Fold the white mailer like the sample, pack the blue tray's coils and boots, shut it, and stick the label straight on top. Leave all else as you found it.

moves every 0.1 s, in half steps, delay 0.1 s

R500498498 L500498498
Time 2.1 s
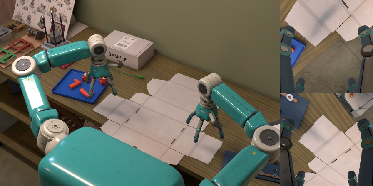C540 R555786533500600500417500555126t500427623i572500623m500572623r428500623e593744472 L452785596500600500583500445126t500573623i573500623m500427623r427500623e386743569

Ri502500499r498500499
Ri509500496r491500496
Ri512500494r488500494
Ri520500487r480500487
hold
Ri511500492r489500492
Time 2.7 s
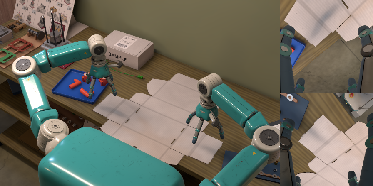C540 R555786533500600500417500556126t500427623i591500613m500572623r409500613e593744472 L452785596500600500583500445126t500573623i573500623m500427623r427500623e386743569

Ri506500496r494500496
hold
Rt500501500m500499500
R504496499500498500500t500509500m500491500
R510494498500494500500t500512500m500488500
R524494496500488500500t500511500m500489500
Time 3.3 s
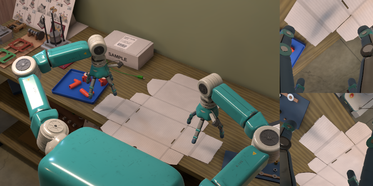C540 R556786533500600500416500555120t500433624i595500610m500567624r405500610e593744472 L452785596500600500583500445126t500573623i573500623m500427623r427500623e386743569

R536492495500482500500t500508499m500490499
R548490494500478500500t500506500m500490500
R558488492500472500500t500505500m500489500
R558488492500472500500t500506500m500488500
R552490493500476500500t500507500m500489498
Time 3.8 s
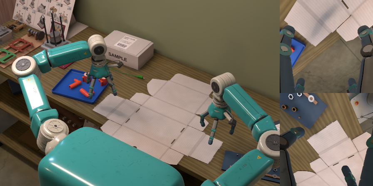C540 R570784532499600500406499534088t500447623i595500610m500548623r405500610e597744466 L452785596500600500583500445126t500573623i573500623m500427623r427500623e386743569

R538492495500480498500t500508500m500488494
R526494498500486498500t500508500m500488490
R514494499t500507498m500488490 L498496499
R504496499500498500500t500507496m500496495
R500496498t500509493m500496497
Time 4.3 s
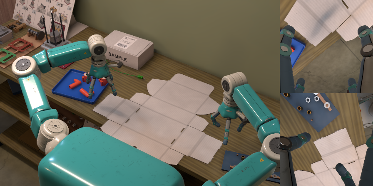C540 R576783532500600500403500524059t500459621i595500610m500531613r405500610e599745465 L452785596500600500583500445126t500573623i573500623m500427623r427500623e386743569

Rt500512490
Rt500511496i501500499m500495497r499500499
Rt500511498i499500501m500484492r501500501
Rt500497501i501500499m500501500r499500499
R497494497t500497497i502500498r498500498
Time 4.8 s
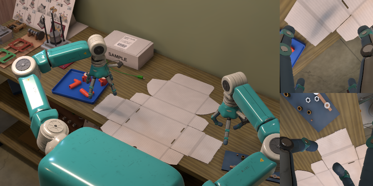C540 R576783532500600500403500524035t500473614i594500610m500521608r406500610e599745465 L452785596500600500583500445126t500573623i573500623m500427623r427500623e386743569

Rt500498497
Rt500504497i501500499m500493497r499500499
Rt500511496i498500501m500482490r502500501
Rt500499500i502500498m500500501r498500498
Rt500497501m500509504
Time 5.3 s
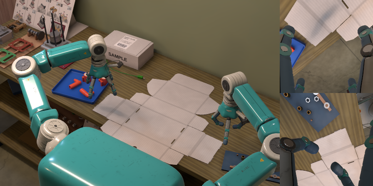C540 R576783531500600500403500524027t500476610i592500613m500517606r408500613e599744464 L452785596500600500583500445126t500573623i573500623m500427623r427500623e386743569

Rt500495501i502500498r498500498 L503498497500500498500
Ri502500498r498500498 L510498491497502495500
L519500485494502491500
Ri502500498r498500498 L528500479490504486500
L538498472487506481500e505502503
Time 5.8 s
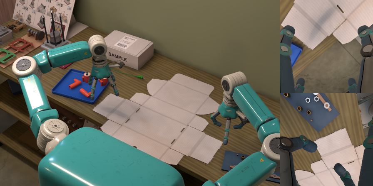C540 R576783531500600500403500524044t500471611i591500613m500528611r409500613e599744464 L457785593506600495582492443126t500573623i573500623m500427623r427500623e386744570

L549496465482506478500e509500504
Ri504500497r496500497 L558492459479504474500e512502505
L564488453476504469500e510506506
L571480447472504464500e512508507
Ri503500497r497500497 L576472442467502461500e512510507
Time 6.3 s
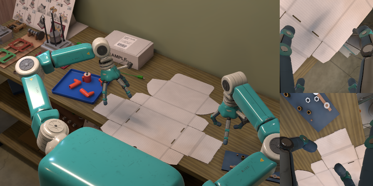C540 R576782531500600500403500524044t500471611i593500611m500529611r407500611e599744464 L474783581531592475573460445126t500573623i573500623m500427623r427500623e389744571

Ri503500497r497500497 L579462439463498460500e514506507
Ri503500497r497500497 L582448440459494459500e514506507
L582436442456492455500e517510508
L582428450452488456500e517512508
L579420462448482457500e517514508
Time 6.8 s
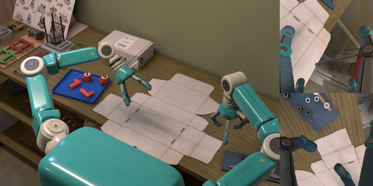C540 R576783531500600500403500524044t500471611i593500611m500529611r407500611e599744464 L497768566564557449551418473126t500573623i573500623m500427623r427500623e394746574

L576412475445476460500e517516508
L570408491441472463500e521518509
L566414508438468468500e523516509
L563422528434464475500e525514508
L558436543432462482500e525520508
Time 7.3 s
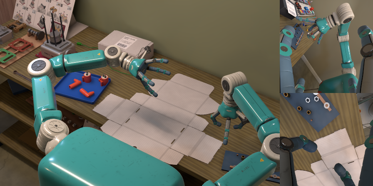C540 R576783532500600500403500524044t500471611i593500611m500529611r407500611e599744464 L516747565587509451524407527126t500573623i573500623m500427623r427500623e398750575

L551454555432460490500e521522509
L547478564430458499500e520520507
L542500570428458508500e522516507
L540522570428458516500e526516504
Re500500500 L534526564429460520500e528512505
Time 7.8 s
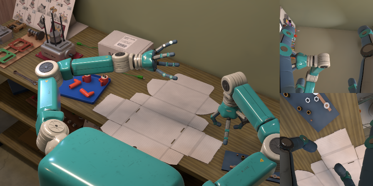C540 R576783532500600499403500524044t500471611i593500611m500529611r407500611e599745464 L531741585599489496498450586126t500573623i573500623m500427623r427500623e406754578

L528526553432462523500e532502504
L521538542434466531500e534500504
L515540533439468536500e532490502
L509552518445472543500e535484501
L504560501454478549500e539478500
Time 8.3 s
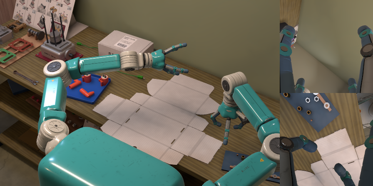C540 R576783532500600500403500524044t500471611i593500611m500529611r407500611e599745464 L536753596593525525474501596126t500573623i573500623m500427623r427500623e415753579

L499572486466484554500
L490578476478492559500
L480576470485500564500
L471566466487504563500
L464554462488506559500e537470491
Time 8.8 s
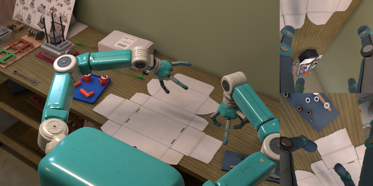C540 R576783531500600500403500524044t500471611i593500611m500529611r407500611e599744464 L531775590563575520465504594126t500573623i573500623m500427623r427500623e426746577

L459542459489508554500e532470490
L457530459490510550500e532474490
L457522461491512546500e531478490
L458512465492512541500e526476489
L461506469491510537500
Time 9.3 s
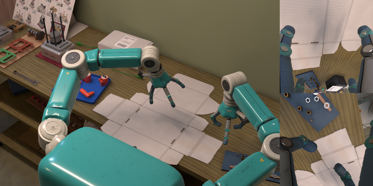C540 R576783532500600500403500524044t500471611i593500611m500529611r407500611e599744464 L519784579525596508473499596126t500573623i573500623m500427623r427500623e433739575

L466500471492508533500
L471498474492508527500
L475496482495508520500e511486493
L480494486496506516500
L487494489497504511500
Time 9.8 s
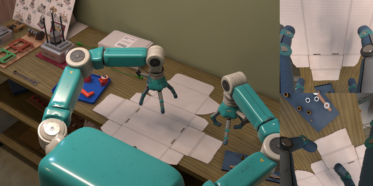C540 R576783531500600500403500524044t500471611i593500611m500529611r407500611e599744464 L511784574503600501480500598126t500573623i573500623m500427623r427500623e437736573

L494496493
L497496497500500502500
L500496498
hold
hold
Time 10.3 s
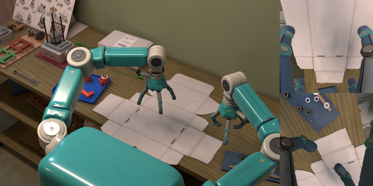C540 R576783531500600500403500524044t500471611i593500611m500529611r407500611e599744464 L511783573500600500480500598126t500573623i573500623m500427623r427500623e438735573

hold
hold
L497496497
L497494497
hold
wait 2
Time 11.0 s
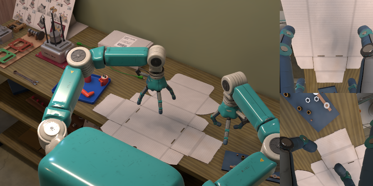C540 R576783531500600500403500524044t500471611i593500611m500529611r407500611e599744464 L510783573500600500480500598126t500573623i573500623m500427623r427500623e438735573

B499500501
B495500507
B489500518
B482500531
R495496497 L495496497 B475500542
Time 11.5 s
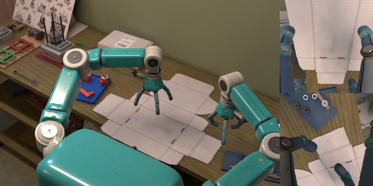C540 R571783532500600499402500520044t500471611i593500611m500529611r407500611e596744466 L503783570500600500476500597126t500573623i573500623m500427623r427500623e431735567

R498496499 B469501553
R498496500 L496496499 B463502564
B459502577
L497496497 B456503588
R496498501 B453503598
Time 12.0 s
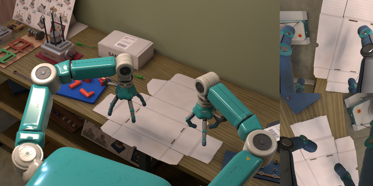C540 R550782531500600500400500504044t500471611i593500611m500529611r407500611e586744469 L477783558500600500461500592126t500573623i573500623m500427623r427500623e409735547

L498498500 B452505603
B452506604
B453508603
B456510600
B460512595
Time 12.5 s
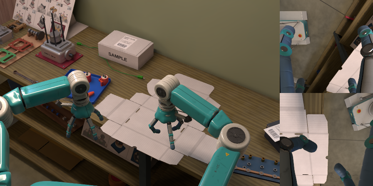C540 R512782525500600500403500474044t500471611i593500611m500529611r407500611e564744477 L434783529500600500436500577126t500573623i573500623m500427623r427500623e371735494

B464514590
B469515583
B474517573
B480519563
R502498500 L502500501 B486520552
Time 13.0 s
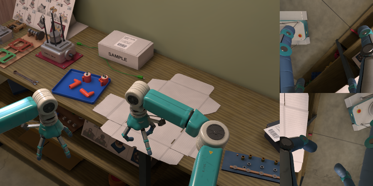C540 R491782518500600500409500458044t500471611i593500611m500529611r407500611e552744480 L414783508500600500423500564126t500573623i573500623m500427623r427500623e359735466

B493522541
R501498498 B502523530
B514524511
R501500504500500500500 L499500504 B526524488
L507498504 B537524478
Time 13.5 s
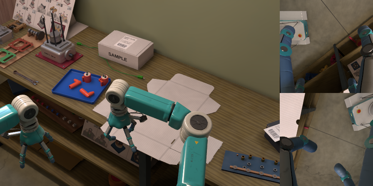C540 R476782522501600500415500447044t500471611i593500611m500529611r407500611e540745491 L400783504500600500416500555126t500573623i573500623m500427623r427500623e350735452

R504498501 L504496501 B546523477
B554522477
L500500502 B560521477
B564519477
B566518477
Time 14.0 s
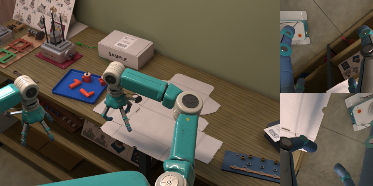C540 R470783554500600500415500447044t500471611i593500611m500529611r407500611e534745523 L395783536500600500416500555126t500573623i573500623m500427623r427500623e344735484

B565517476
B561516476
B555515476
B548515476
R501496496 B537514476
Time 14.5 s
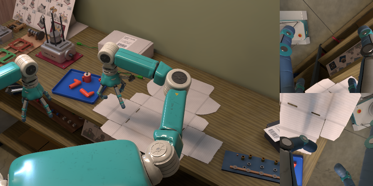C540 R464783584500600500415500447044t500471611i593500611m500529611r407500611e528744553 L389783566500600500416500555126t500573623i573500623m500427623r427500623e338735514

B526514476
B514514476
B506514472
B503513474
B504511472
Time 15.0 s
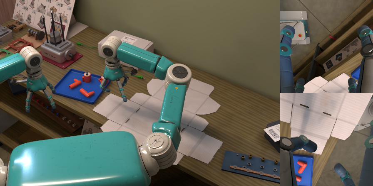C540 R469783589500600500413500452044t500471611i593500611m500529611r407500611e531744555 L393783575500600500419500559126t500573623i573500623m500427623r427500623e339735526

B505510461
R504498499 B507509449
L504496499 B509507440
B510506431
L502500501 B511504423
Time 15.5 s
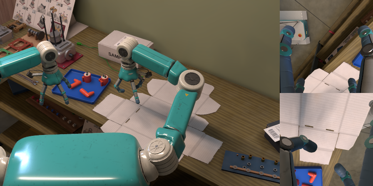C540 R488783587500600500406500467044t500471611i593500611m500529611r407500611e544745543 L411783586500600500430500572126t500573623i573500623m500427623r427500623e350735546

R504498499 L504498499 B512501419
B514498417
B514495418
B514492421
B514489429
